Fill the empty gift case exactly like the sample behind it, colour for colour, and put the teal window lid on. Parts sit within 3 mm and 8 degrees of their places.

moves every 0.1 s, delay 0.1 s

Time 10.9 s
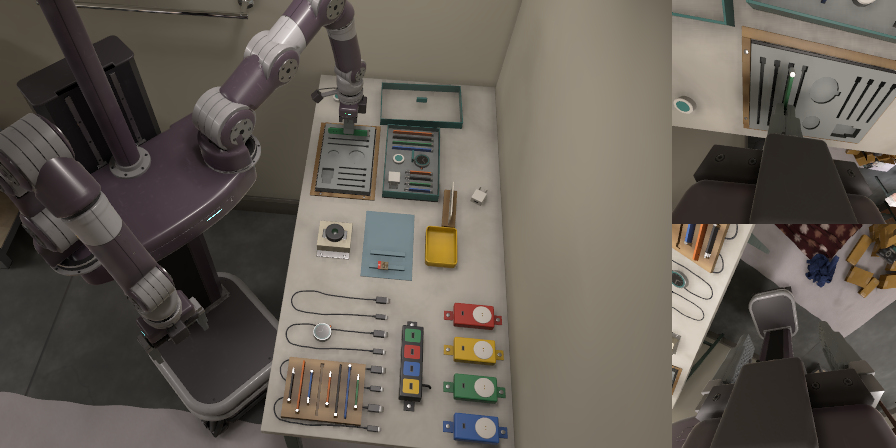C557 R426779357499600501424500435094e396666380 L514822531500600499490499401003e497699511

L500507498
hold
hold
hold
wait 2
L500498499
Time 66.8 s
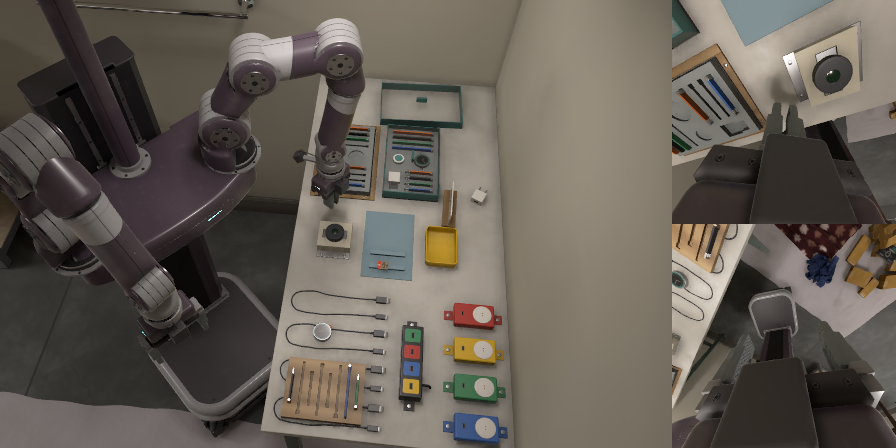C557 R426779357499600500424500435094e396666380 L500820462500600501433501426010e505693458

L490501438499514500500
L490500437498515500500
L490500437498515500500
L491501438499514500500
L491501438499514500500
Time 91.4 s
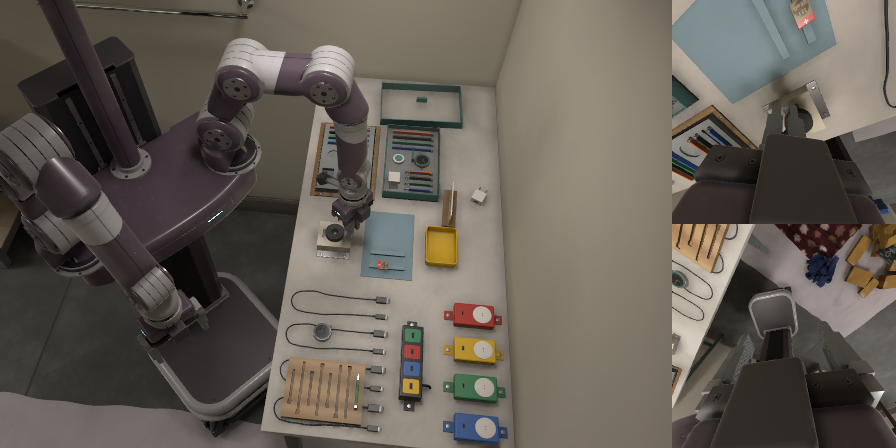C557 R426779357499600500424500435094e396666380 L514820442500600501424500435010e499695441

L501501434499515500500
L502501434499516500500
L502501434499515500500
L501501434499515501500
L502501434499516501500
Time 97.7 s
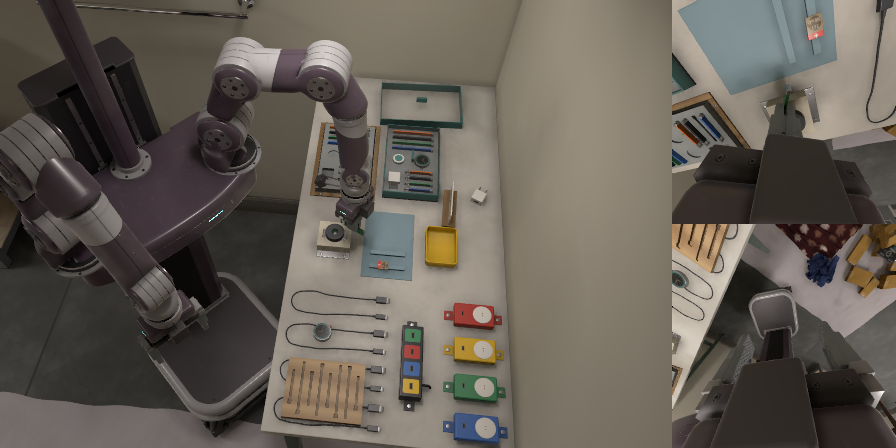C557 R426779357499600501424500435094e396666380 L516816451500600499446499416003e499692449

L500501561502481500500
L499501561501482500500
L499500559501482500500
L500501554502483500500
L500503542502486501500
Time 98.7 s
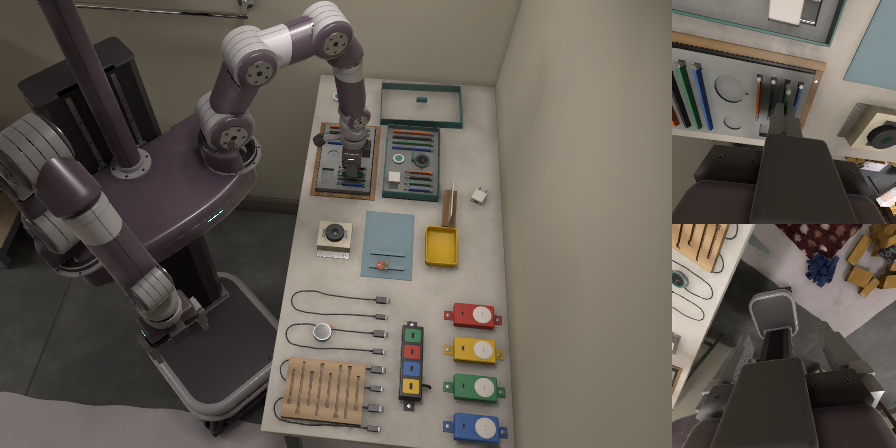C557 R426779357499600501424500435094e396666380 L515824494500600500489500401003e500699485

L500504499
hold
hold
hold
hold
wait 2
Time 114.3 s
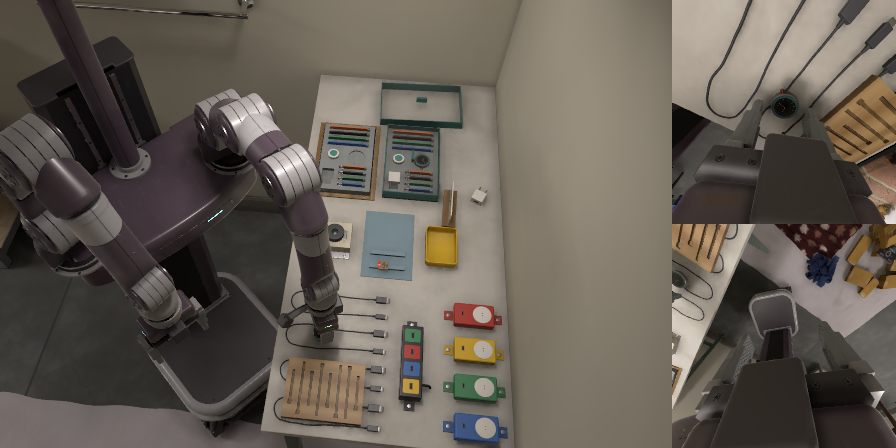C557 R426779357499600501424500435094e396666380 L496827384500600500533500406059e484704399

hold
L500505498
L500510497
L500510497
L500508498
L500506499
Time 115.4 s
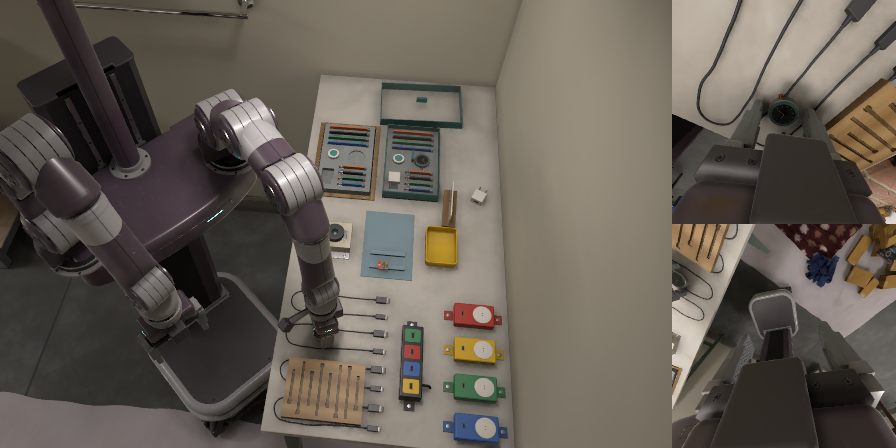C557 R426779357499600501424500435094e396666380 L496832383500600500533500406043e485709398

hold
L500500499
L500496499
L500490499500501500490
L501479502500503500500
L502471509500506500500
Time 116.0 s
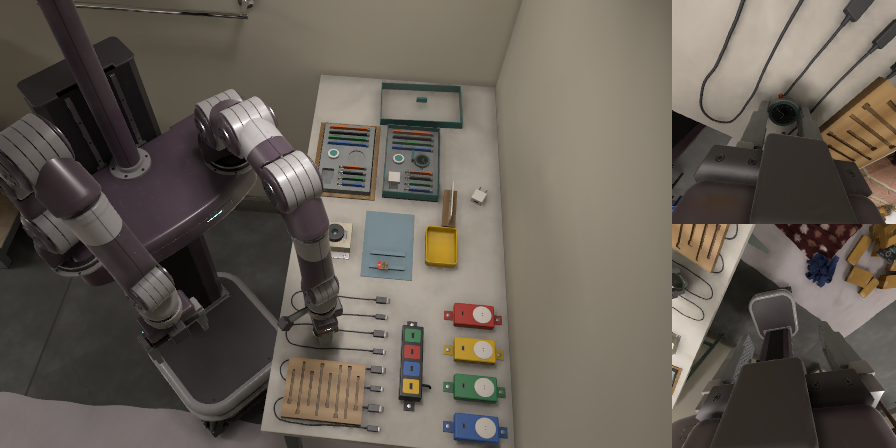C557 R426779357499600501424500435094e396666380 L496829384500600500532500405043e484704400

L504473522500513500500
L506481536501520500500
L508491548501526500500
L510498556501529500500
L510501559501530500500
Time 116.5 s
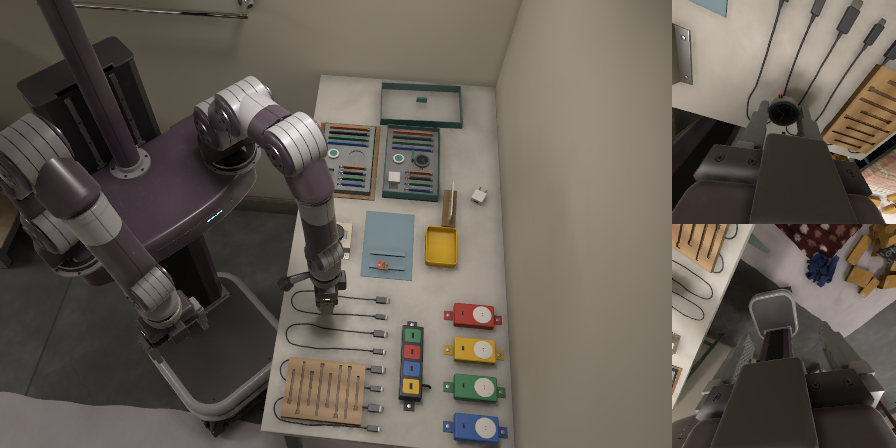C557 R426779357499600501424500435094e396666380 L500818402500600499498499400043e490693413

L509501559501530500500
L509501559501530500500
L510500559501531500500
L510499559501531499500
L510499559501530499500
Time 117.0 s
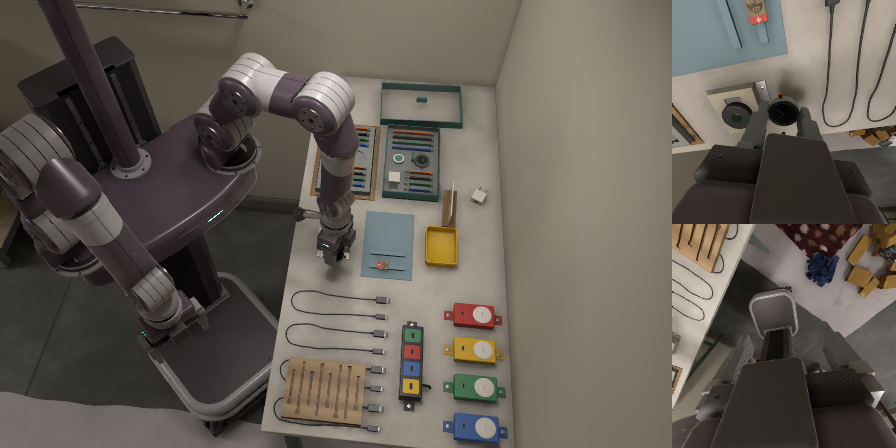C557 R426779357499600501424500435094e396666380 L505819435499600499445499417043e499692439

L511500559502530500500e502500558
L512500559502530500500e504501555
Re500496503 L511500559502530499500e480505553
Re500496503 L511500559502530499500e476507549
L510498563500535500500e482505552
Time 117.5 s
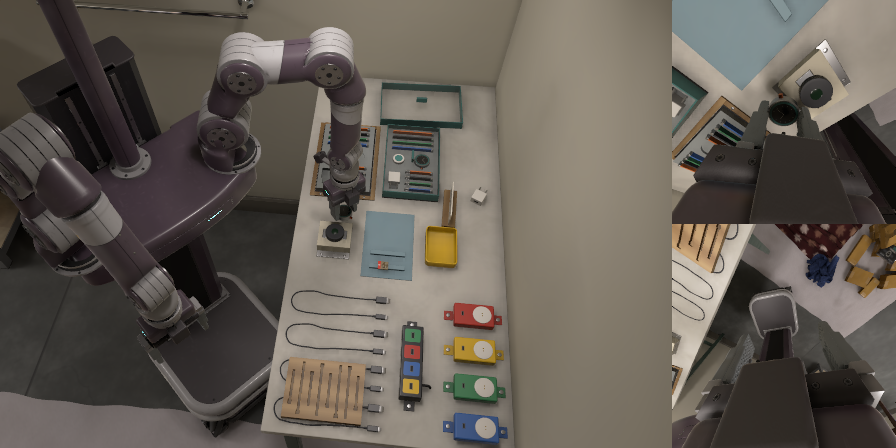C557 R427780357499600501424500435094e396665380 L510819465500600500411500455043e497693465

Re500497504 L510497566500535500500e491506552
L510500563501531500500e497508546
L510501560502530500500e499509542
L510501557502530500500
L508501552501528500500
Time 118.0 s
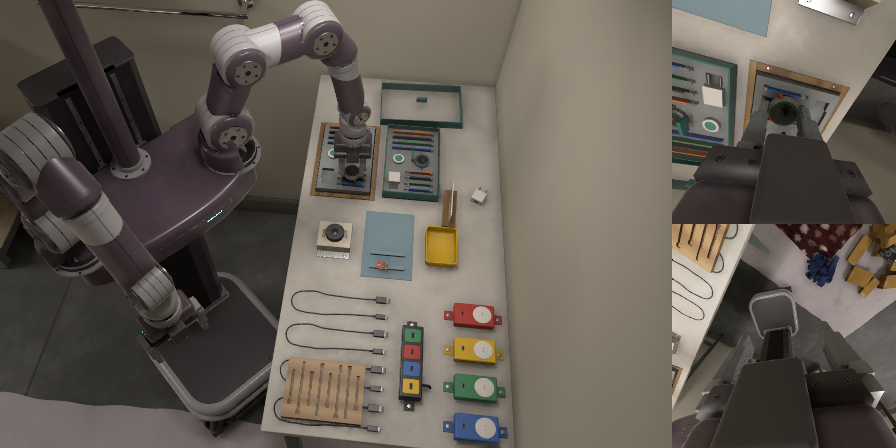C557 R426779357499600501424500435094e397665379 L516818496500600499400500508043e495695484

L506503540501522500500
L504507527501516499500
L502514514501509499500
L501519504501503500500
L500516500
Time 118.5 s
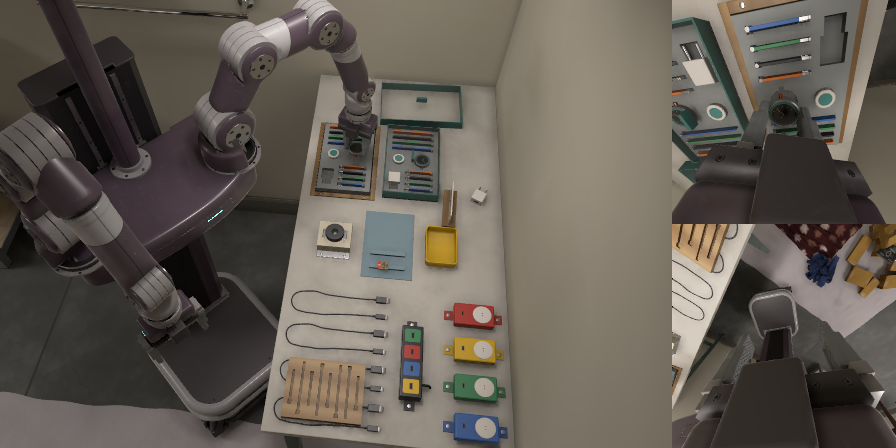C557 R426779357499600501424500435094e397665379 L519823515500600499410500543043e496703496

L500510498
hold
L500501498
hold
hold
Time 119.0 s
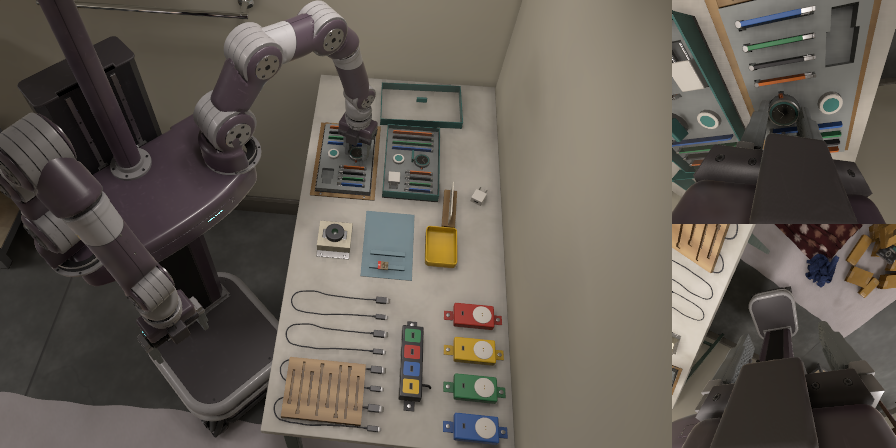C557 R426779357499600501424500435094e397665379 L519827515500600500410500543043e496706496

hold
hold
L499499499
hold
hold
L500499498
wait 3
L500501499
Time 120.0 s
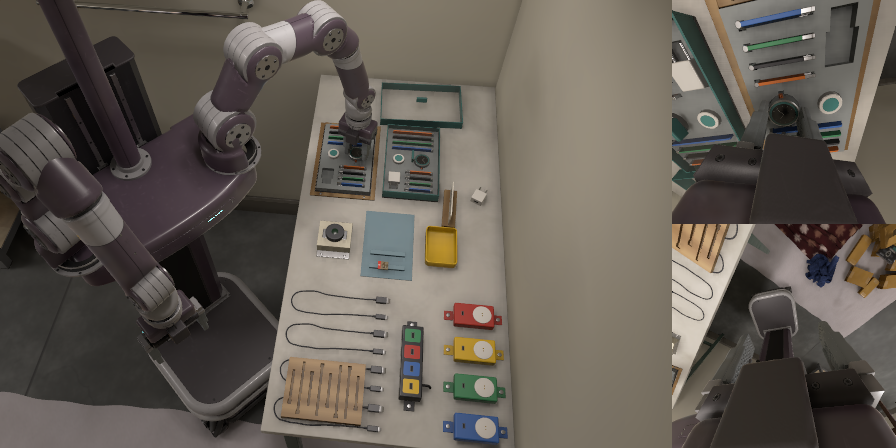C557 R426779357499600501424500435094e397665379 L519826515500600500410500543043e496705496

L500502499
L500502498
L500502498
L500503498
L500504499
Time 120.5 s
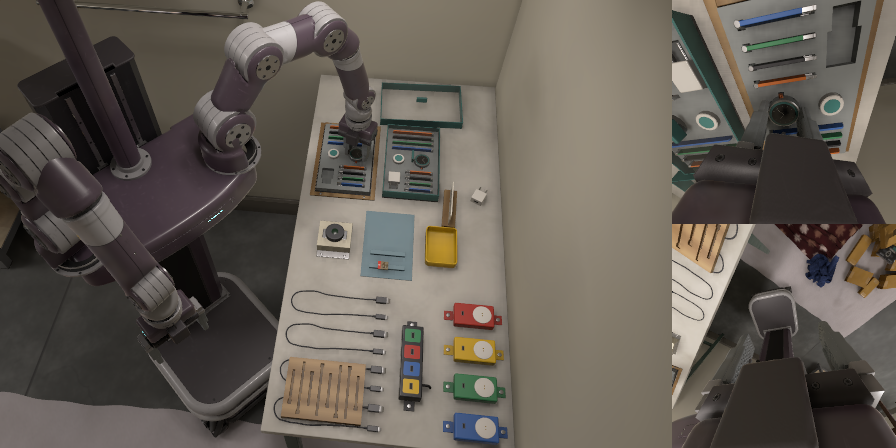C557 R426779357499600501424500435094e397665379 L519828515500600500410500543043e497707497

L499503499
L499502499
L500501498
hold
hold
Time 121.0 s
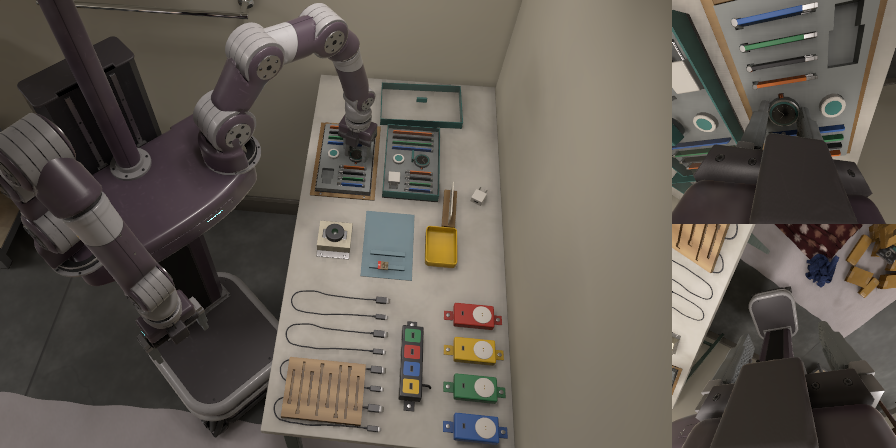C557 R426779357499600501424500435094e397665379 L519829515500600500410500543043e497707497

L500501498500500500510
L500501498500500500507
L500499498
L499493499
L500488498
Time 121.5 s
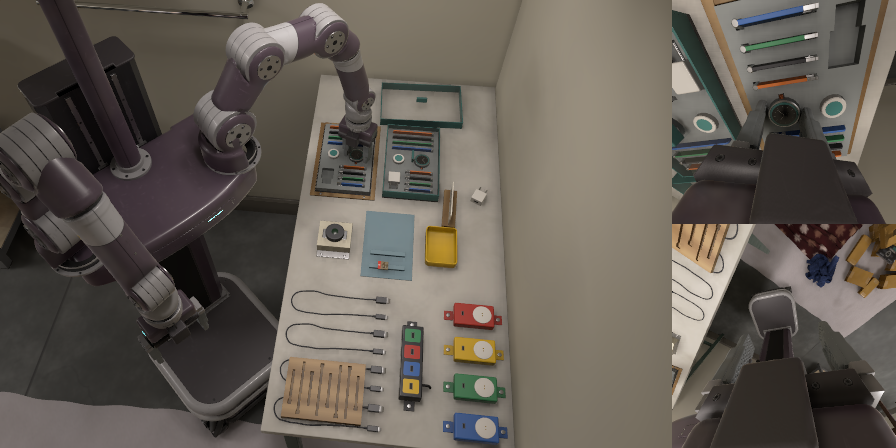C557 R426779357499600501424500435094e397665379 L519828515500600500410500543050e497707497

L502483496
L506481492500500500497
L516487482
L527496472
L537500463
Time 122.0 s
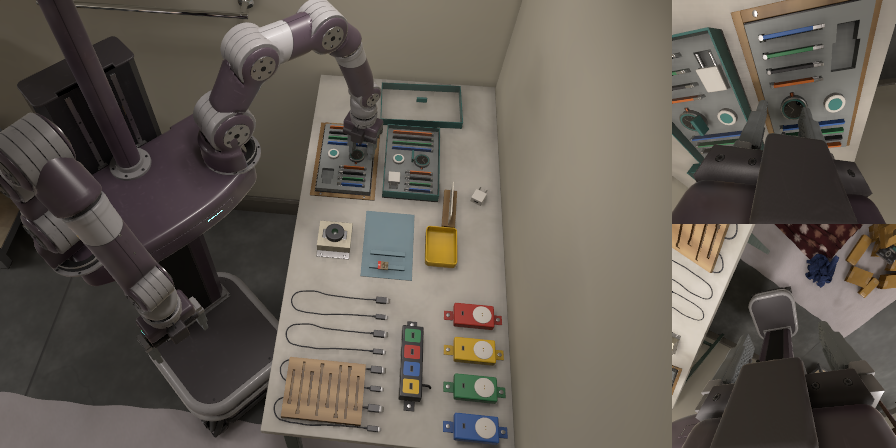C557 R426779357499600500424500435094e397665379 L526821509500600500410500543047e499702490

L541500457
L538500460
L531500466
L520500478
L511500488
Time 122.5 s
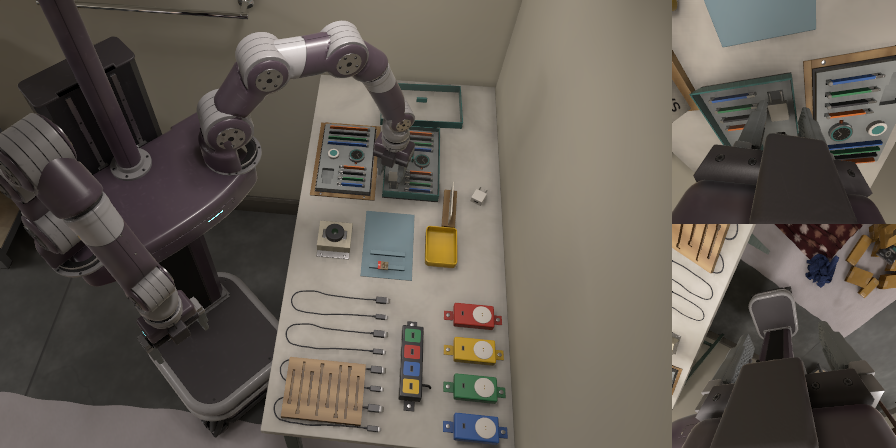C557 R426779357499600501424500435094e397665379 L543821491500600500410500543047e508705478

hold
hold
hold
L500500498 B502504500
B507515500
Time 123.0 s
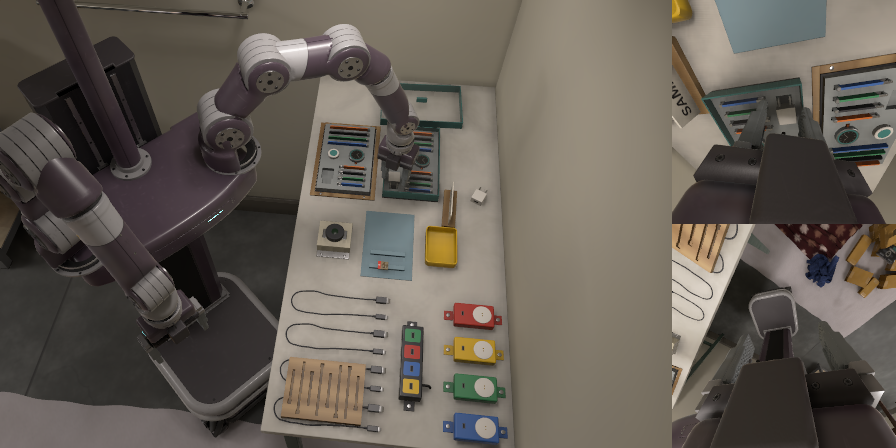C557 R426779357499600501424500435094e397665379 L544821490500600500410500543047e509705477

B513529501
B518541501
B521547501
B521547501
B517539502
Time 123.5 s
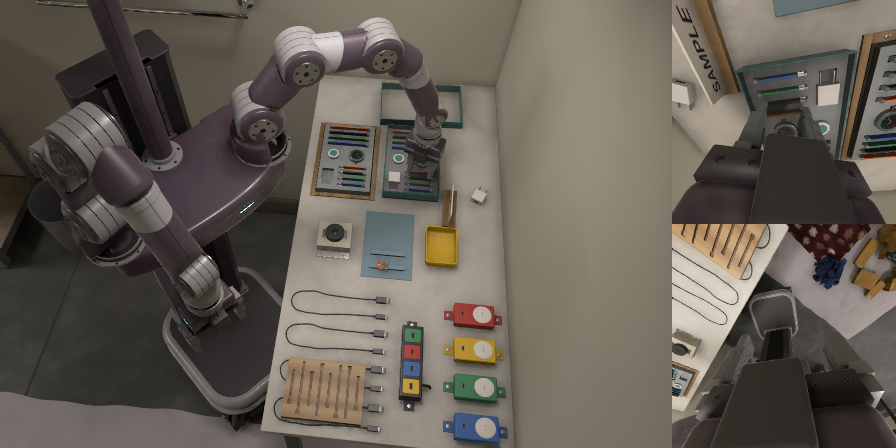C557 R450780364499600500425499434094e420665386 L568822497500600499410500543047e531706484

B512526501
B505511500
hold
hold
hold
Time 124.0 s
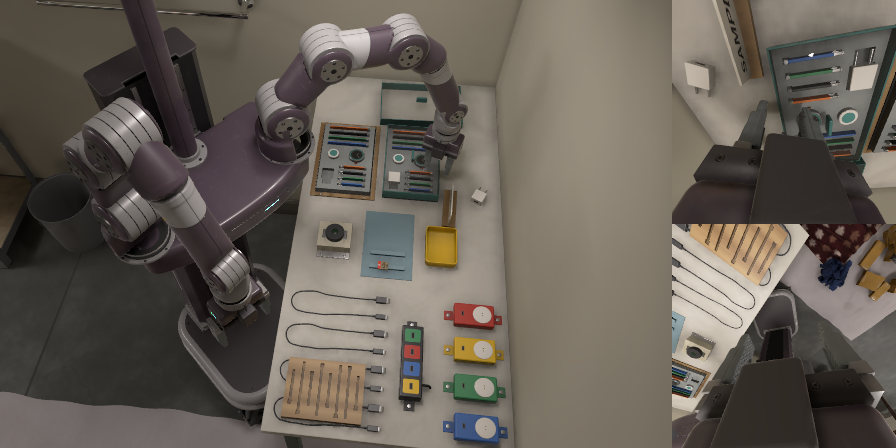C557 R456780366499600501425500434094e426664389 L573821499500600500410500543047e537705488

hold
hold
hold
hold
hold
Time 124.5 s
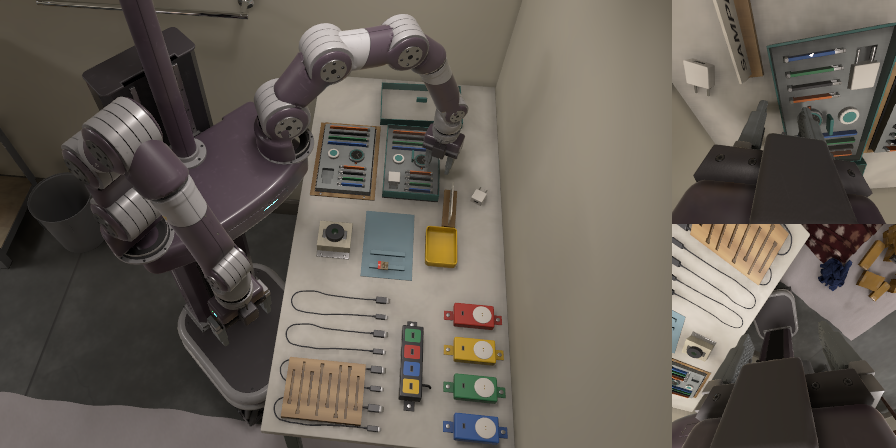C557 R457780366499600501425500434094e426664389 L574821499500600500410500543047e538706488

hold
L499494500
L500489500
L499486500
L499485500
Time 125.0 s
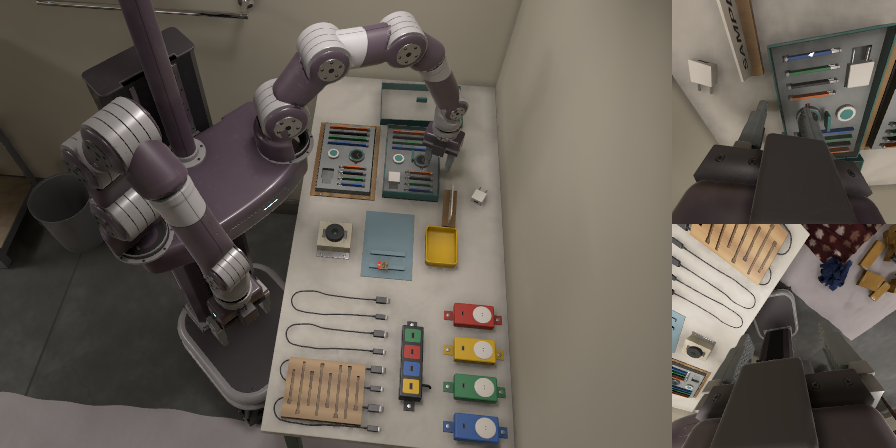C557 R457780366499600501425500434094e426664389 L574818499500600500410500543047e536703487

L499489499
L503495498
L511499493500502500500
L520500486500503500500
L531499479500504500500
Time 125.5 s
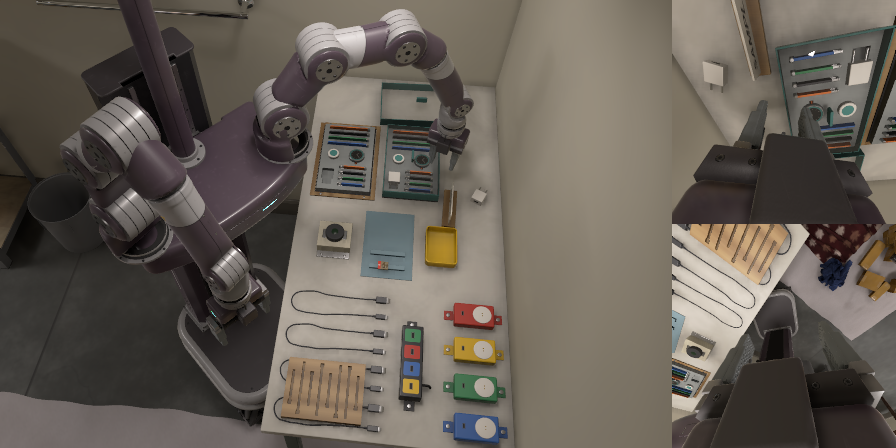C557 R457780366499600501425500434094e426664389 L579815496500600500411500545047e538703485

L539499474500505500500
L542500472500505500500
L539501474500505499500
L529506480500504499500
L519512487500502499500
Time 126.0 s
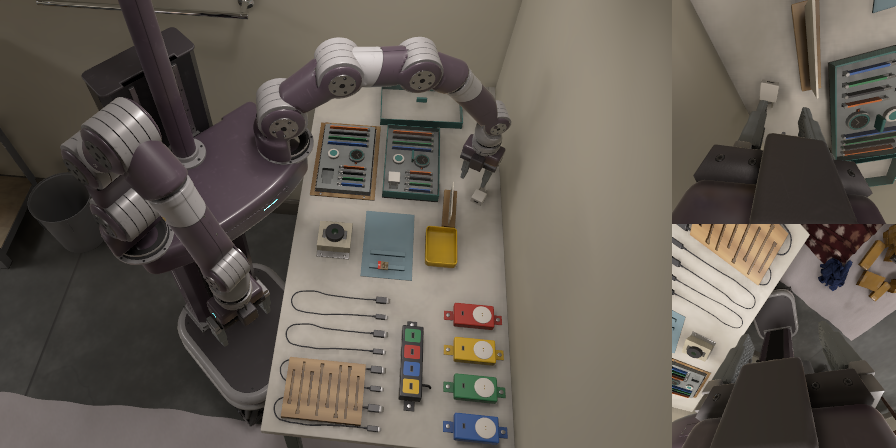C557 R457780366499600501425500434094e426664389 L598816484499600500415499552047e546712478

L509518494
L502520498
L499515500
L499507501
L499502501
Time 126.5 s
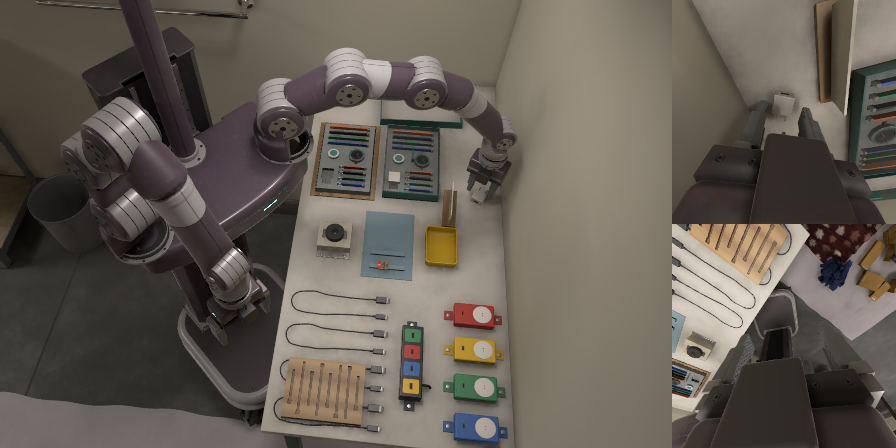C557 R457780366499600501425500434094e426664389 L601825481500600500415499553047e549722475

hold
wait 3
L498498501
hold
L498498501
hold
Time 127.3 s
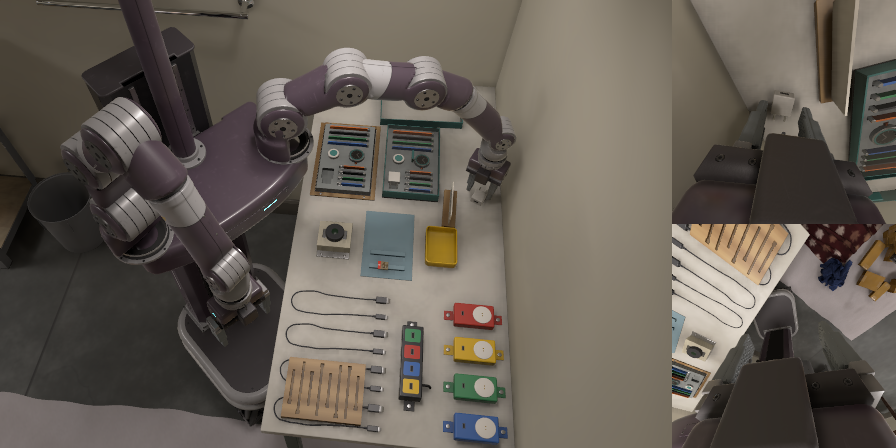C557 R457780366499600501425500434094e426664389 L601825481500600500415500553047e549722476

hold
L499503499500501500500
L500508498
L500508498
L499506499
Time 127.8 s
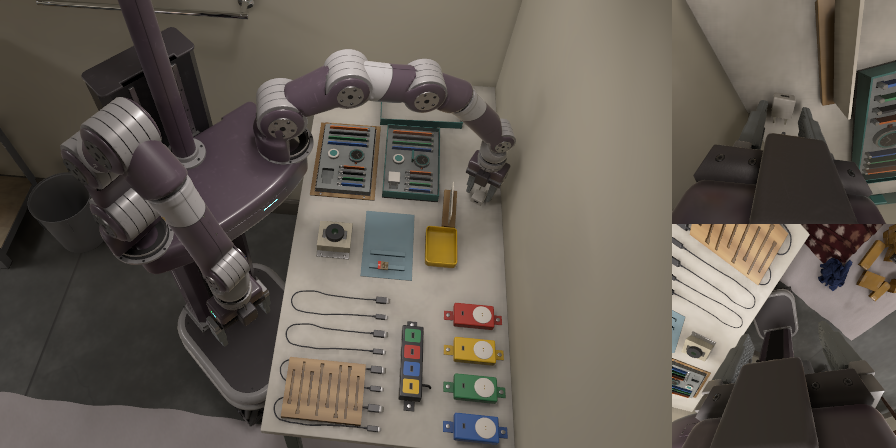C557 R457780366499600501425500434094e426664389 L601828481500600500416499554047e550725475

L499504500
L498503501
L498502501
L499500500500500500478
hold
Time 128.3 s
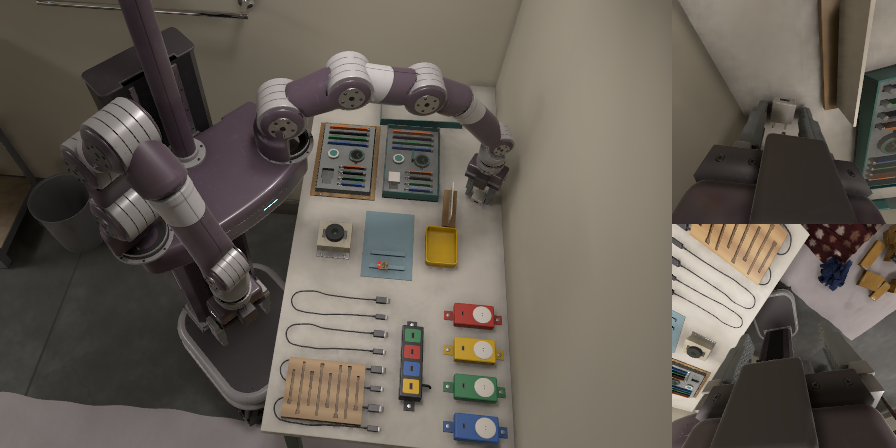C557 R457780366499600501425500434094e426664389 L601830481500600500416500554032e550727475

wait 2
L498498500
L498493500500500500490
L499487500
L498476500500499500500
L496466501500496500500
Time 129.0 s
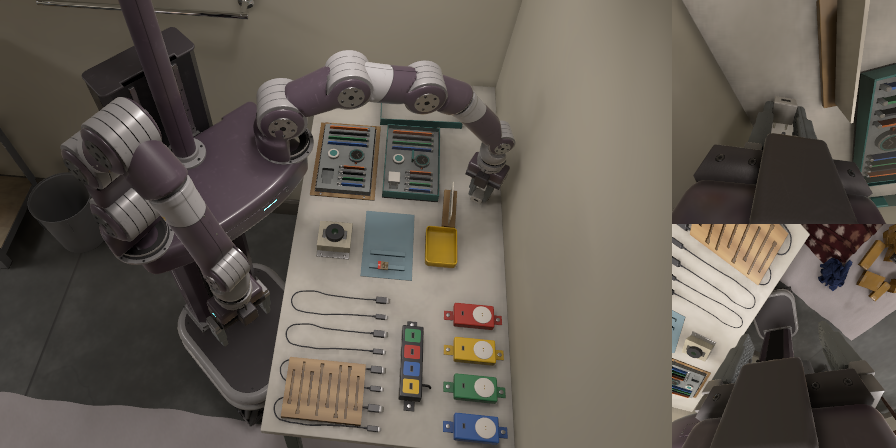C557 R457780366499600501425500434094e426664389 L601827481500600500416499554031e549722475

L488465502499488500500
L479471504499478500500
L469482506500468500500
L460492507500461501500
L456497508500458501500
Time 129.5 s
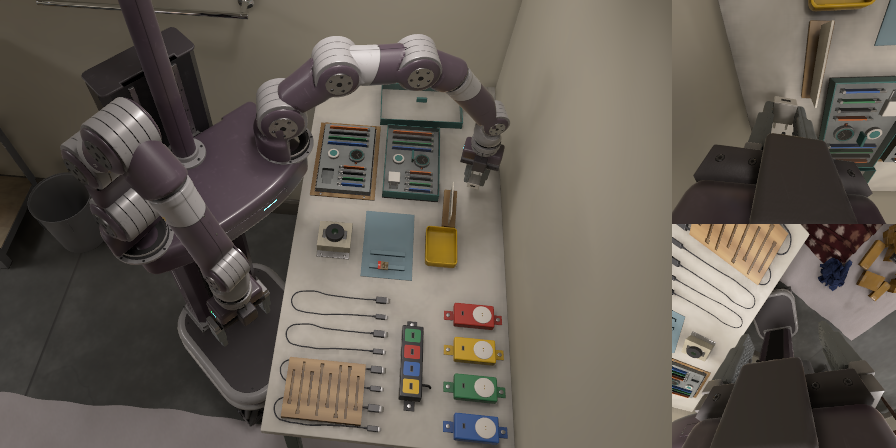C557 R457780366499600501425500434094e426664389 L591813483501600500402501518031e542705477

L455498508500457501500
L455499508500457501500
L454499508500456501500
L454499508500456501500
L454499508500457501500
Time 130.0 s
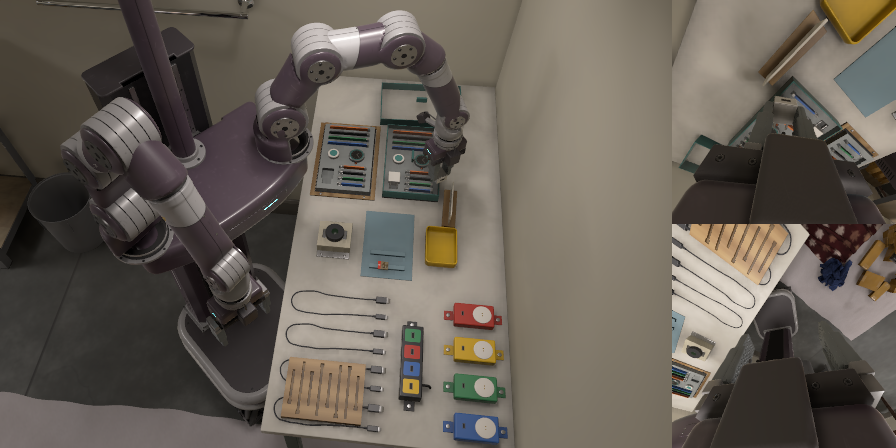C557 R457780366499600501425500434094e426664389 L568813488501600500419500441031e532695481

L455499508500457501500
L455499508500456501500
L455499508500457500500
L454499508500457500500
L454499508500457501500
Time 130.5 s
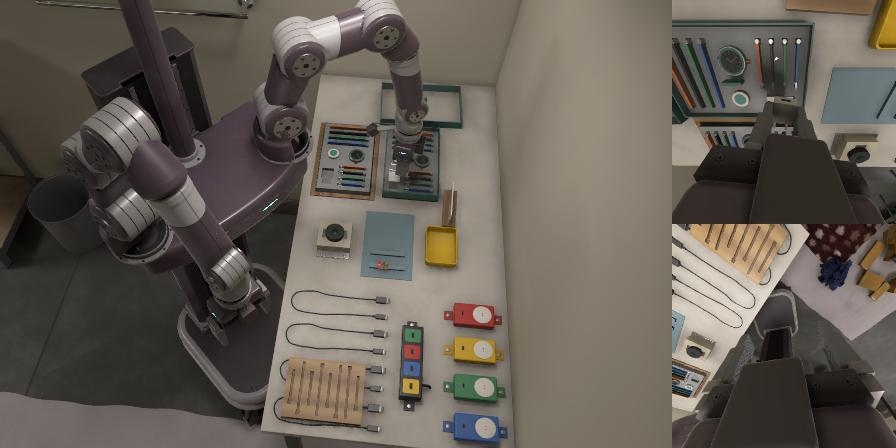C557 R457780366499600501425500434094e426664389 L544813492501600500487500401031e522689486

L455499508500457501500
Re500499500 L456499508500457501500e477496510
L455499508500457501500e475497511
L455500508500457500500e478497514
L455500508500457500500e479497517
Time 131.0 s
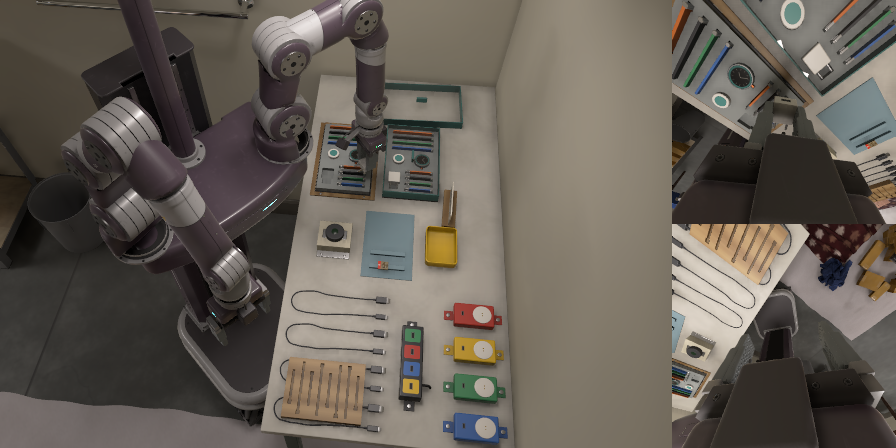C557 R456780366499600501425500434094e427664389 L520813497500600500563500422031e509687491

Re501500499 L456500507500458500500e484498523
L460501506500460500500
L469506506500467501500
L478512504500476501500
L488519501501487501500
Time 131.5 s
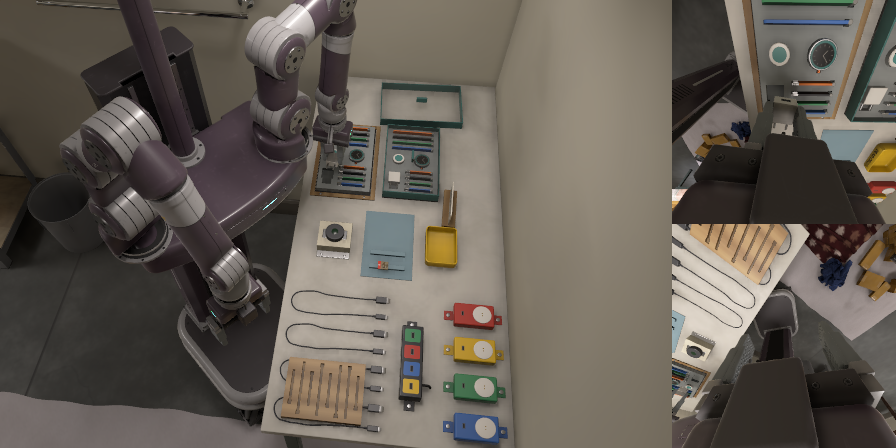C557 R456780366499600501425500434094e427664389 L500815501500600499598499481031e501689503

L496523500501495500500
L499518500
L500510500500500500500
hold
hold
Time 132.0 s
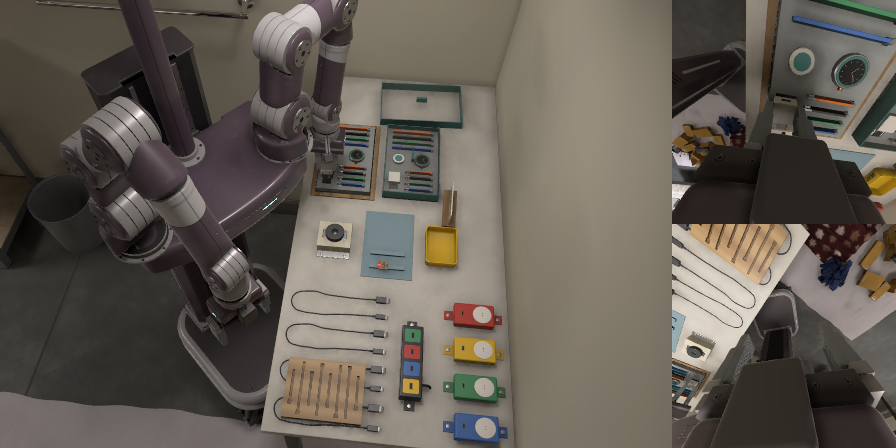C557 R456780366499600501425500434094e427664389 L498824501500600500599500490031e503697507

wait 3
L500500500
hold
L500500499
hold
hold
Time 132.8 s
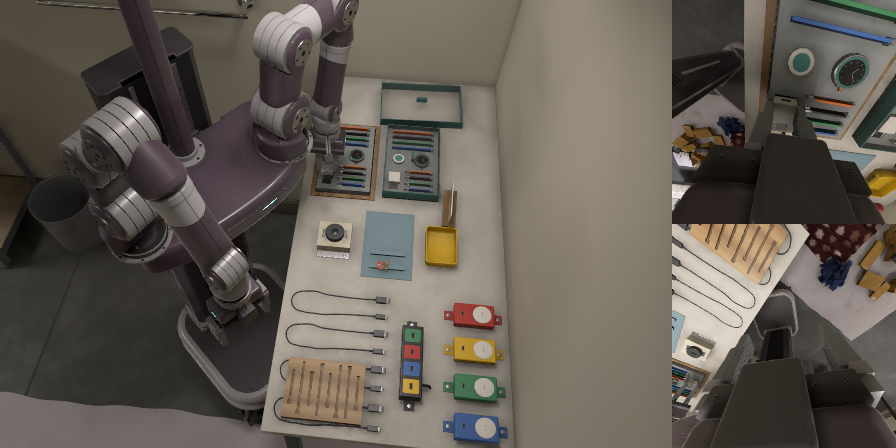C557 R456780366499600501425500434094e427664389 L499824501500600500599500489031e503698507

hold
L499500499
L500501498
L500503498
L500504499
L499504500
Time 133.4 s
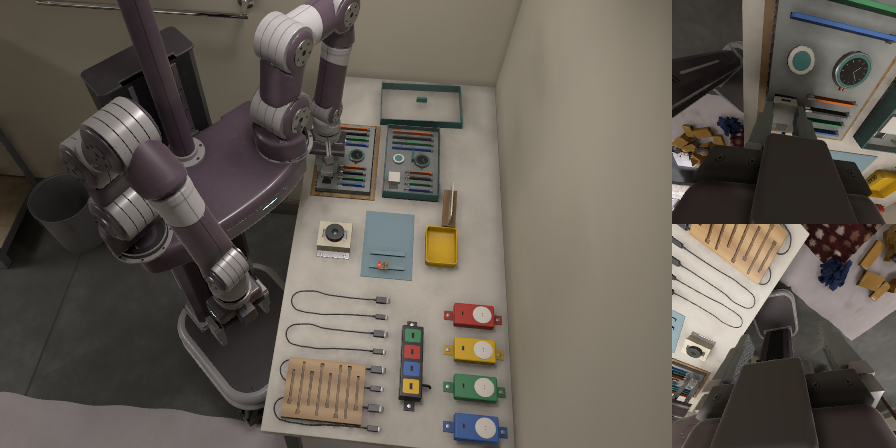C557 R456780366499600501425500434094e427664389 L499825501500600500599500490031e504699507

L499504500
L499504500
L500504500
L500504499
L500504499
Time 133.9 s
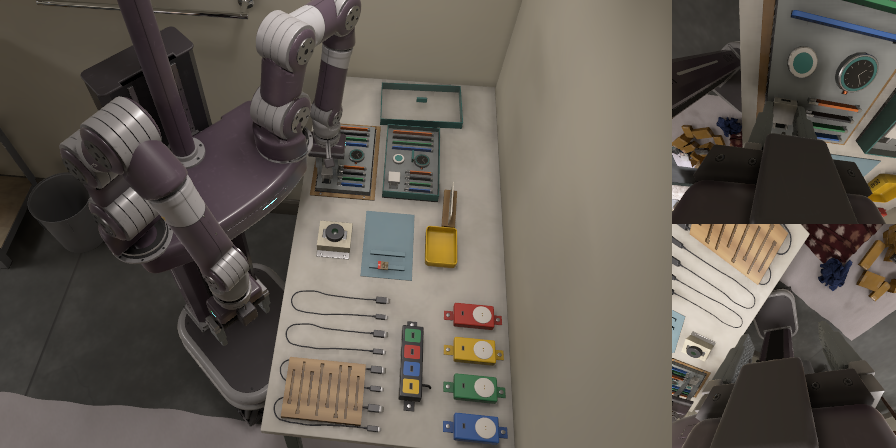C557 R456780366499600501425500434094e427664389 L499828501500600500599500489031e505702508

L499503500
L499501500
hold
hold
L499500499500500500510
L499500499500500500505
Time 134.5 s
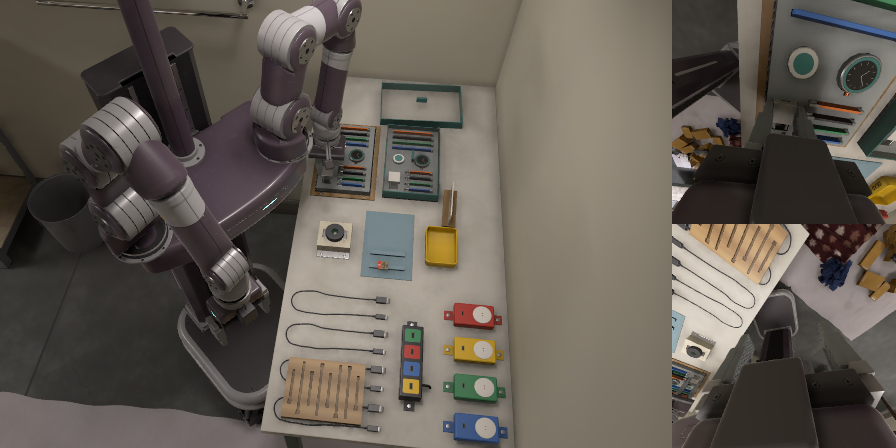C557 R456780366499600501425500434094e427664389 L499829501500600500599500489031e505703508

hold
hold
L500498500
L500494500
L500488500
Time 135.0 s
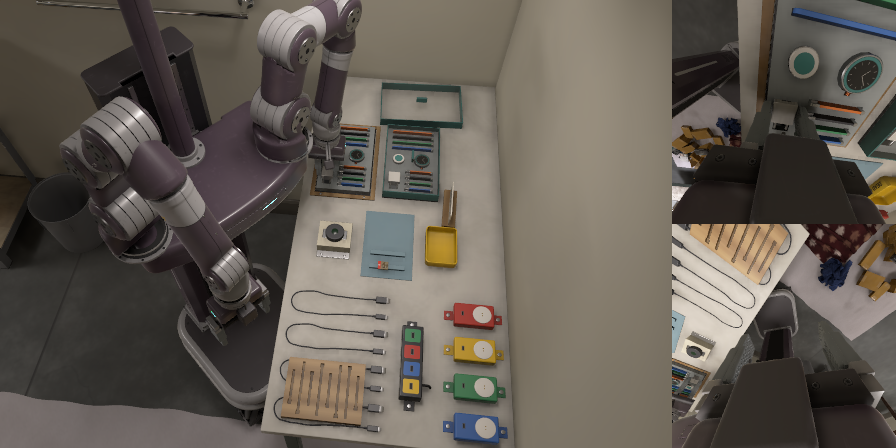C557 R456780366499600501425500434094e427664389 L499829501500600500599500489036e505702508

L501479501500501500500
L505474505500504500490
L514480513500510500500
L524489523500517500500
Re500501500 L534496533500522500500e517497512
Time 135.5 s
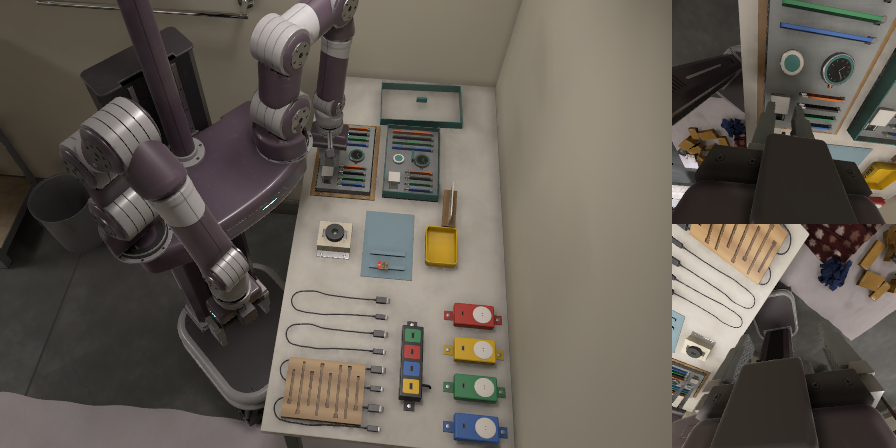C557 R456780366499600501425500434094e427664389 L503819505500600500598500479026e504692505

L540499539500525500500
L542501541500526500500
L542500541500526500500
L543499540500527499500
L544499541500527499500
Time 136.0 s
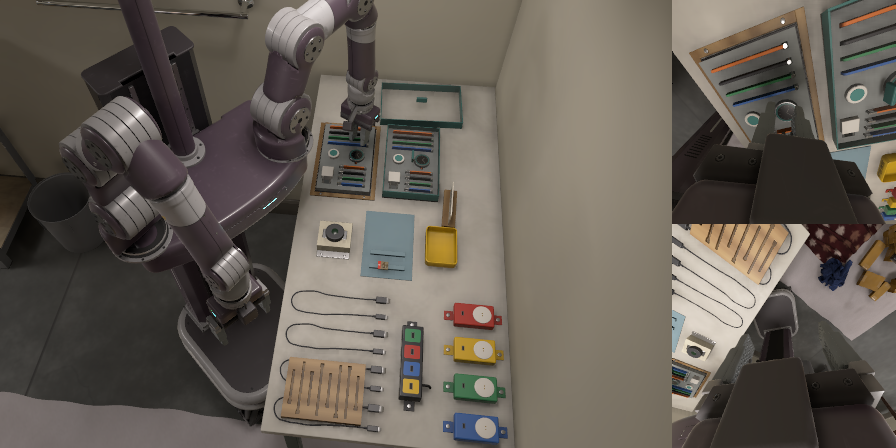C557 R456780366499600501425500434094e427664389 L525818526499600500577500437026e514695512

L543499541501527499500
L543499542501527499500
L544499542500527499500
L544499542500527499500
L543499541501527499500
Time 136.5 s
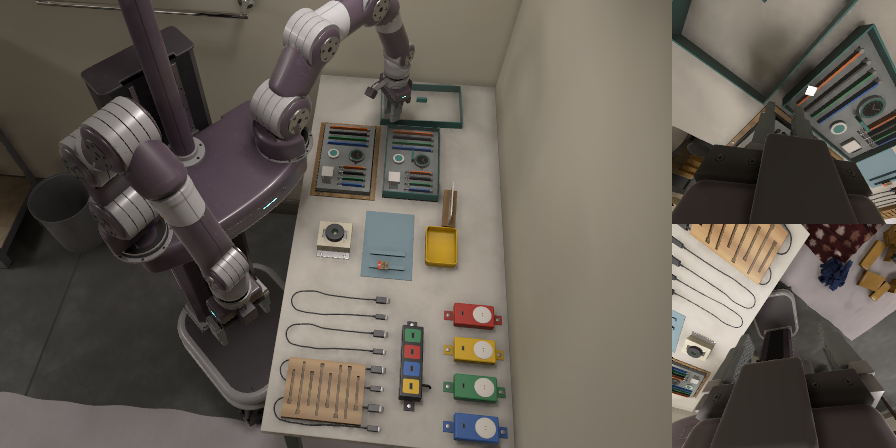C557 R456780366499600501425500434094e427664389 L549818548499600499536499407026e523707519

L541499539501526499500
L534500533501522499500
L525500525501518499500
L514499514501511499500
L506499506501505499500
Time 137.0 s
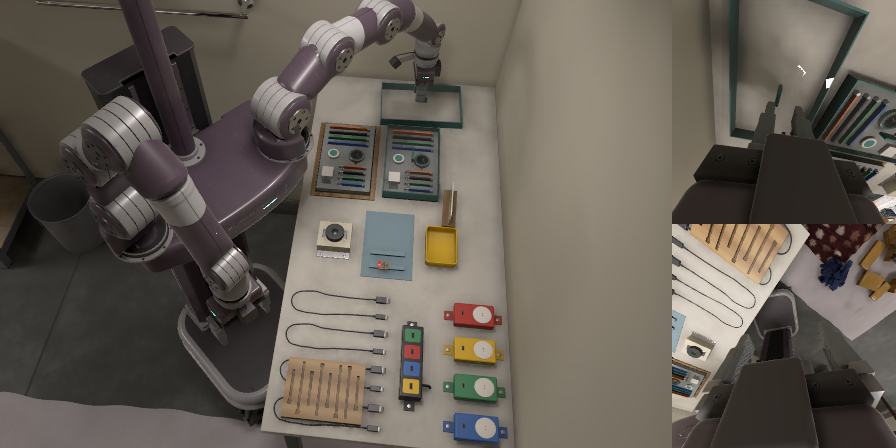C557 R457780366499600501425500434094e427664389 L568818565499600499496499400026e529723524

L501501502
L500504500
hold
hold
hold
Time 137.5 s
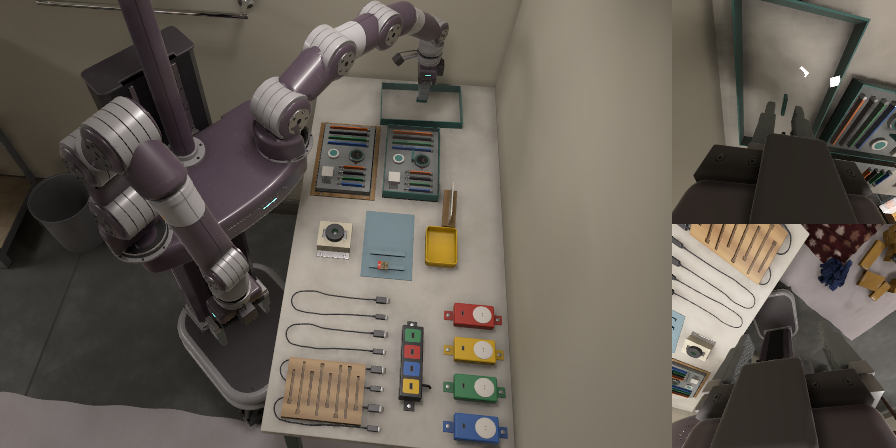C557 R456780366499600501425500434094e427664389 L569820567500600500493500400026e529725524

hold
hold
hold
L498499499
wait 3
L500500499
L500502499
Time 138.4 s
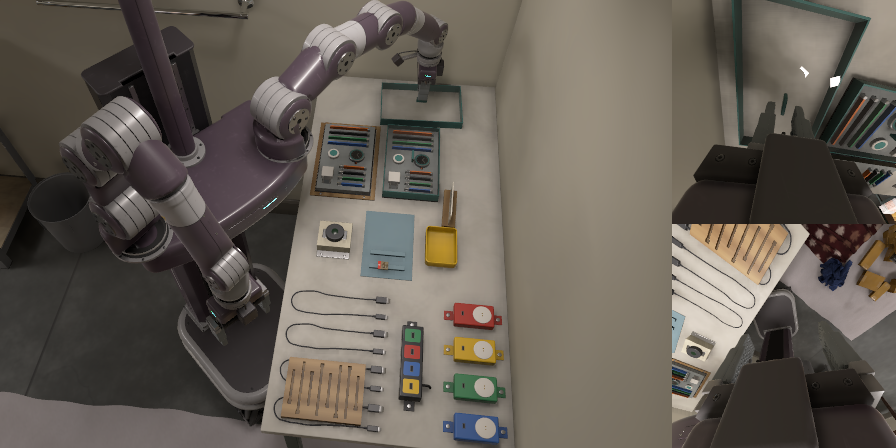C557 R456780366499600501425500434094e427664389 L569820566500600500493500400026e529725524

L500503499
L500504499
L500508499
Re500501500 L499512499e502508502
L499510499
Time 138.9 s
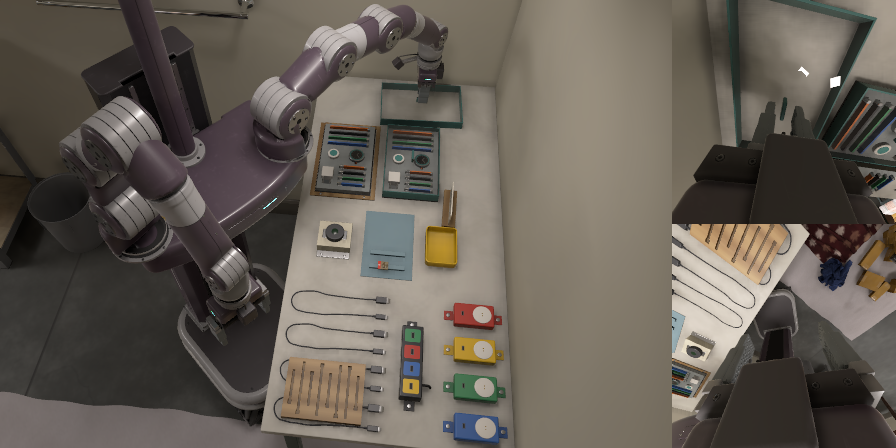C557 R456780366499600501425500434094e427664389 L569823566500600500493500400026e529727524

L499505499
L500501500
L500500500500500500474
L499499499
L499499499
